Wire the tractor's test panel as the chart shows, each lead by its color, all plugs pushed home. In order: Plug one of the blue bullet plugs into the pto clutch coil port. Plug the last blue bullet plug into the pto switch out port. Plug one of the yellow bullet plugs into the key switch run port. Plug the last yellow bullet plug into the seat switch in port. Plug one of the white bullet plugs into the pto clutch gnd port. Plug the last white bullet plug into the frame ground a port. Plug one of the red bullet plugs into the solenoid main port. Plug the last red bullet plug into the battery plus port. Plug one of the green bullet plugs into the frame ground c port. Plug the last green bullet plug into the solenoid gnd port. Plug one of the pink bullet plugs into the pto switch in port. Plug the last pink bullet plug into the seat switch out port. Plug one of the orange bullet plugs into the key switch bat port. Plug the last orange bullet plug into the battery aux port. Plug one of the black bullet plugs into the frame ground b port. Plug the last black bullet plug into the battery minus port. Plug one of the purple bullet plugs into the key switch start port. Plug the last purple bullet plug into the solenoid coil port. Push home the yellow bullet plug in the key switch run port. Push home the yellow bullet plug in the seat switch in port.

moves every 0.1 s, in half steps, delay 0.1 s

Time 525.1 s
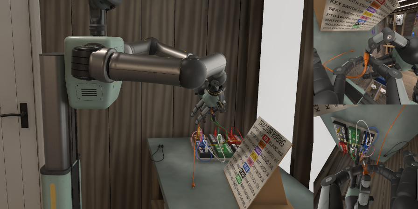C511 R562578629504577564408527473005t500486628i523586641m500509631r477585641e525524516 L559576634506561421487422439009t500515645i523397629m500488647r477397629e490508731

Lt500486494i500503502m500520490r500502502
Ri500501499r500501500 Lt500475488i500506505m500533479r500505505
Lt500472484i500506505m500538473r500508506
Li500506505r500507506
Li500506505m500539473r500506505
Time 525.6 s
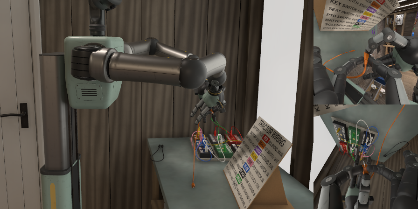C511 R562578629504577564408527473005t500486629i523587640m500509631r477587641e525524516 L559576634506561421487422439004t500512644i523404635m500490646r477405635e491508731

Ri500501500m500497498r500501499 Li500507505r500507505
Li500507505r500506504
Ri500501500
Li500505503r500504502
Rt500503498m500496498 Li500503502r500504503
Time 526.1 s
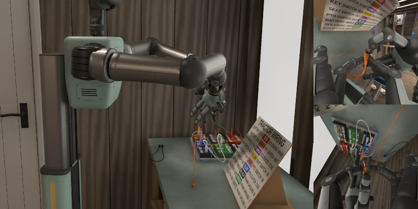C511 R562578629504577564408527473005t500486629i523588640m500509631r477588640e525524516 L559576634506561421487422439004t500512644i523413641m500490646r477413641e491508731

Ri500499500r500499501 Lr500505503
Li500502501
Ri500499501 Li500501500r500499499
Rt500502498m500497498 Lr500500499
Rt500501499m500499499 Li500502501r500501500
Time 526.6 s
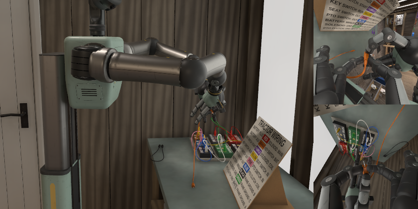C511 R562578629504577564408527473006t500486629i523588641m500509631r477587641e525524516 L559576634506561421487422439004t500512644i523415642m500490646r477416642e491508731

Rt500499500i500499500m500501500r500501500 Li500504502r500503502
Lr500505502
Rt500499500m500501500
Rt500498500i500501499m500501500r500500499 Li500503501r500502500
Rt500497500m500503500r500499500 Lr500502501
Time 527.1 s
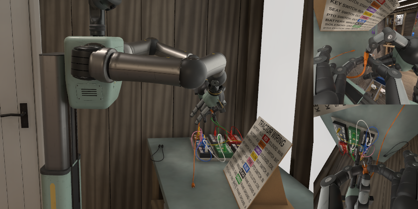C511 R562578629504577564408527473008t500484629i523587640m500511631r477588640e525524516 L559576634506561421487422439004t500512644i523420644m500490646r477421644e491508731

Rt500494500i500504498m500507500r500503497
Rt500494500i500509494m500508499r500509494 Lt500475486i500502501
Rt500496500i500511493r500511492
Rt500499500i500510492r500510493
Ri500507494r500507494
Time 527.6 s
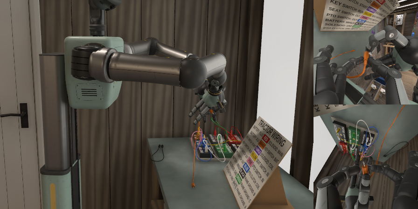C511 R562578629504577564408527473021t500479628i523599633m500518630r477598633e525524516 L559576634506561421487422439004t500512644i523422645m500490646r477423645e490508731

R498498497i500503497
R502492474i500502498
R507484444i500505496r500504496
R495492416495502503500r500504496
R476510395489504508500r500504496
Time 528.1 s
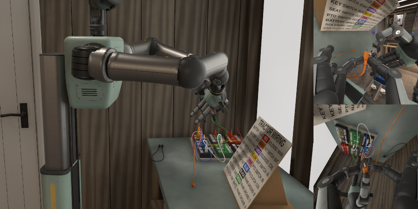C511 R563577618504578563407526473022t500479629i523599632m500519630r477598633e522522508 L559576634506561421487422439004t500512644i523423645m500490646r477423645e491508731

R456532399480510514500e477488446
R442548414474514518500i500502498 Le505498497
R437554427468516520500
R439556433465518520500
R441562436463518516500i500502498r500504496
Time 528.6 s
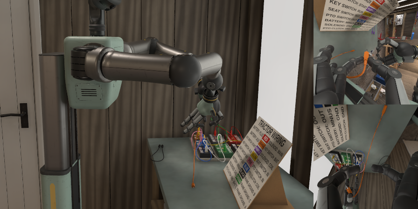C511 R547592593497592539401504484022t500479629i523601631m500519630r477598633e518520499 L559576634506561421487422439004t500512644i523423645m500490646r477423645e490508731

R442566438463520516500e509476520 Le505498497
R449576448461520515500i500503497e518466536 Le507498495
R460586457462520512500e524478556
R473602472465520510500r500504496e529508570
R486610488471518508500e527536577
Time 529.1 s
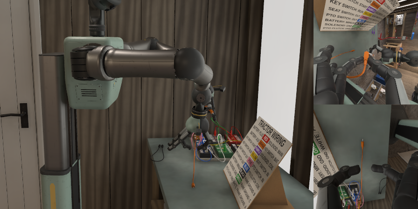C511 R537616582490599507401490504022t500479629i523601631m500519630r477597634e523517509 L559576634506561421487422439004t500512644i523423645m500490646r477423645e491508731

R495594496481510504500
R496568498490504502500
R498534497r500504497
hold
R496500498500500497500
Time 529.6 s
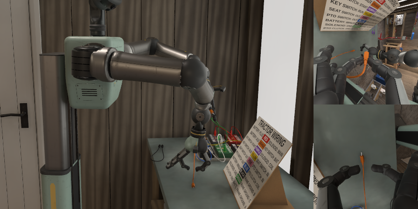C511 R537629581488599501401488509022t500479629i523601631m500519630r477598633e525525518 L559576634506561421487422439004t500512644i523423645m500490646r477423645e491507731

Rr500504496
hold
Rr500504497
Rr500502498
R499498498r500504497
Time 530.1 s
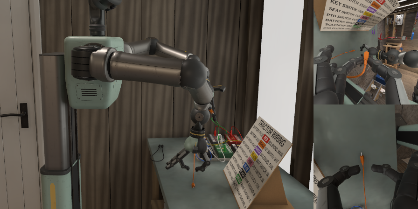C511 R537629581489599501401489509022t500479629i523601631m500519630r477601631e525525518 L559576634506561421487422439004t500512644i523423645m500490646r477423645e491507731

hold
Rr500501499
hold
Rr500501499
R499500498 Lm500540472
R499504498
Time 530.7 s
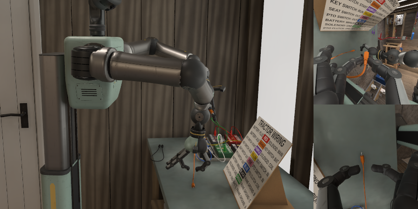C511 R537629581489599501401489509022t500479629i523601631m500519630r477601631e525525518 L559576634506561421487422439004t500512644i523423645m500490646r477423645e491507731

R500518503
R502532506
R503546508
R503556508
R500560507
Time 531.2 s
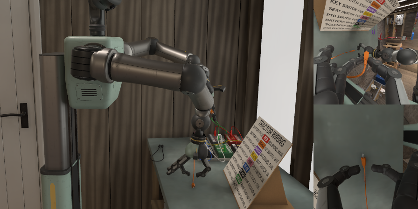C511 R538639583488599501401488509022t500479629i523601631m500519630r477601631e525531523 L559576634506561421487422439004t500512644i523423645m500490646r477423645e491507731

R501554504
R500538500
R496524498
R496510498
R496504498
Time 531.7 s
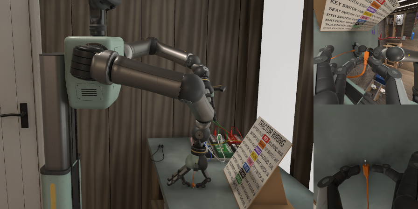C511 R538648584489599501401489509021t500480628i523601631m500519630r477601631e525537525 L559576634506561421487422439004t500512644i523423645m500490646r477423645e491507731

R496504498501500502500t500499502
hold
hold
Rt500501502i500502498m500498500
Rt500503502m500495501
Rm500495500
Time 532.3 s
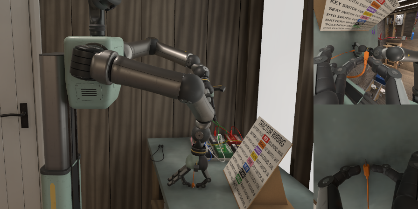C511 R539648584489599501401489509016t500482628i523600632m500516631r477601631e525537525 L559576634506561421487422439004t500512644i523423645m500490646r477423645e491507731

Rt500503501m500495500
Rm500495500
Rt500502501m500495500
Rt500502501
Rt500498501m500499499
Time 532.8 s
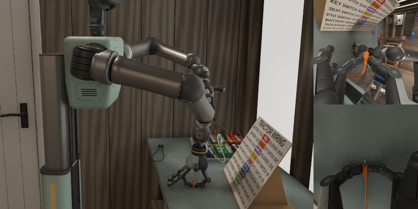C511 R539648584489599501401489509009t500485628i523600632m500511631r477601631e525537525 L559576634506561421487422439004t500512644i523423645m500490646r477423645e491507731

Rt500499500i500502498m500496497r500501499
Rt500501500i500499500m500495497r500498501
R496490498i500498502r500496503
R496462498i500498502r500497503 L500498500
R496428498504498499500t500503499i500499501r500499501 L502496503
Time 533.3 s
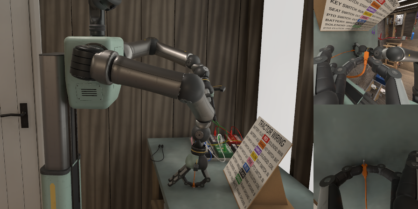C511 R538645584488599501401488509006t500484628i523596635m500509629r477595636e525536524 L560576634506561421487422439004t500512644i523423645m500490646r477423645e491507731

R497398495515492497500t500504499i500499501m500496499r500500499e498438445 L503496505
R494384492525486494500i500497502m500495499r500498501e487434414 L503494505
R492386489533480492500t500505498i500496503m500494498r500496503e472444397 L502496503
R489392484538478488500t500505498i500496503m500492497r500493504e457456386 L503496505
R489394481541478486500t500506497i500495503m500492496r500493504e442462385 L506494505e508492494
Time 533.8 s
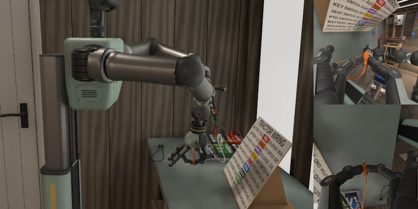C511 R537616583494597524400496493005t500486628i523593638m500509631r477592638e519520500 L561576636506561421487422439004t500512644i523423645m500490646r477423645e491508731

R488398479541478486500i500497502r500494504 L505496507
R487398478540478484500t500505498i500498502m500494497r500493504 L503498508
R487396478538478481500t500504498i500496502r500493504 L506494508
R484394477535482480500i500498501m500495497r500497502 L506496508
R485400479530486484500t500503498i500502499m500496498r500499500 L505496507
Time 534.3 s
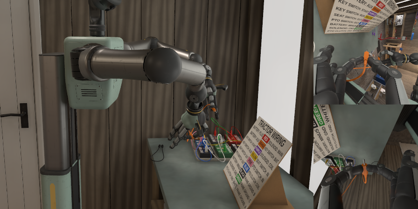C511 R534588577502583556405519475005t500486629i523584643m500509631r477582644e497514472 L563575638506561421487422439004t500512644i523423645m500490646r477423645e491507731

R489422484521490488500i500507495r500502499 L502498503
R493452490513494494500i500509494m500497498r500503498 L502498503
R498478497r500505497
Ri500507495m500497499r500505497
Rr500504497
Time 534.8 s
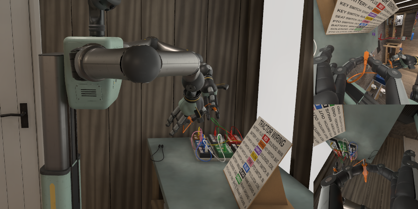C511 R533576575504577564408527473005t500486629i523590639m500509631r477586641e489513466 L564575639506561421487422439004t500512644i523423645m500490646r477423645e491507731

Rm500496498
Rr500501499
Rm500497498
R494498499 L496498501
Rr500501500
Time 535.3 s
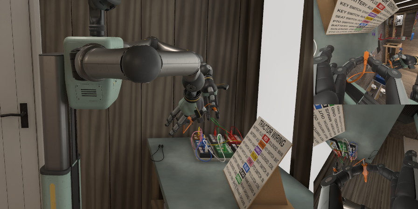C511 R532576575504577564407527473005t500486628i523591638m500509631r477588639e489513466 L564575639506561421487422439004t500512644i523423645m500490646r477423645e491507731

hold
Rm500496498
Rr500498501
Ri500502498r500497501
Rr500497501 B499502495
Lt500475487m500540471 B496508485
B492514472
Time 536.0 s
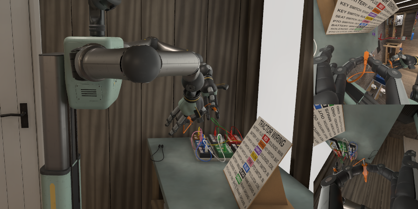C511 R532576574505576564407527475005t500486628i523589640m500509631r477586641e485513466 L564575637505561421486422439004t500512644i523423645m500490646r477423645e493507731

R495498503 B489520460
B486526450
B484531441
B483535434
B482538429
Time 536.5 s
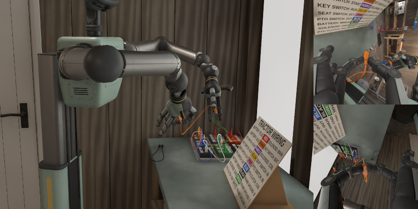C511 R520576570516577562404527491005t500486628i523589640m500509631r477586641e452513473 L563575627491561421476422442004t500512644i523423645m500490646r477423645e511507731

B481539424
B480540423
B481539425
B482537428
B483535432
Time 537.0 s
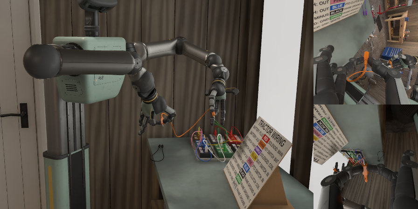C511 R499576568534577554406527521005t500486628i523589640m500509631r477586641e408513493 L558575609467561428459422453004t500512644i523423645m500490646r477423645e538507724

B484531440
B486526449
B489521459
B492515470
B495508483
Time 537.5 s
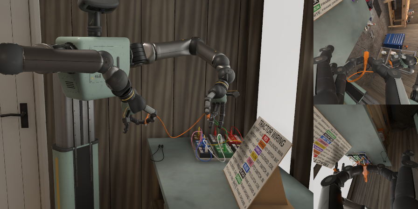C511 R488576569543577548411527537005t500486628i523589640m500509631r477586641e384513512 L552575599456561434452422460004t500512644i523423645m500490646r477423645e553507715

hold
hold
hold
hold
hold
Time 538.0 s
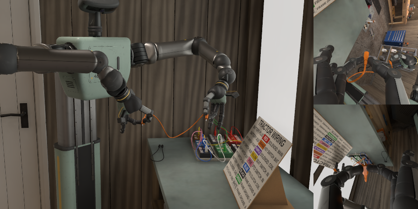C511 R486576569544577547412527539005t500486628i523589640m500509631r477586641e383513513 L551575598454561435451422461004t500512644i523423645m500490646r477423645e554507715

hold
hold
hold
hold
R508504509 L513498518505494504500
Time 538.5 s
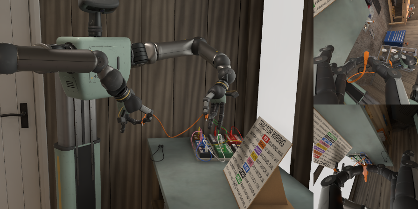C511 R486576569544577547412527538005t500486628i523589640m500509631r477586641e383513513 L551575598454561435451422461004t500512644i523423645m500490646r477423645e554507715

R521510520 L529498541511486509500
R534516532 L545498561517476515500e487512531
R542520539 L553498573523470518500e486512536
R546522541 L554498574526464521500
R546522538 L551496569528462522500
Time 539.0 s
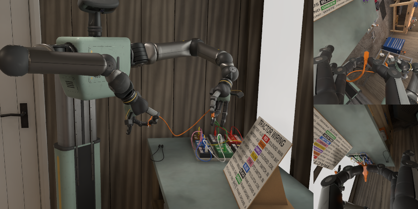C511 R495580576544577547412527538005t500486628i523589640m500509631r477586641e397515512 L562575612460565436470424442004t500512644i523423645m500490646r477423645e550509725

R545522537 L547496565528460522500
R542520536 L545496561528458522500
R543520538 L542498561528456522500
R543520538e565508513 L542500561528454522500
R543522538 L540506560525452522500
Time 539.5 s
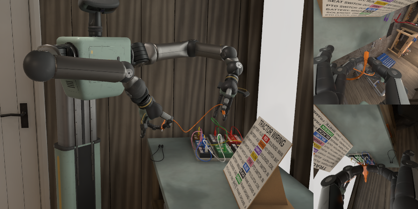C511 R508586586544577547412527538005t500486628i523589640m500509631r477586641e415519515 L576575629470574440514441421004t500512644i523423645m500490646r477423645e546510731

R543522538 L534510559523452523500
R543520538 L531514559522450521500
R543520538 L530518557522448521500
R543522538 L527520559521448520500
R543522538 L527522559518448519500
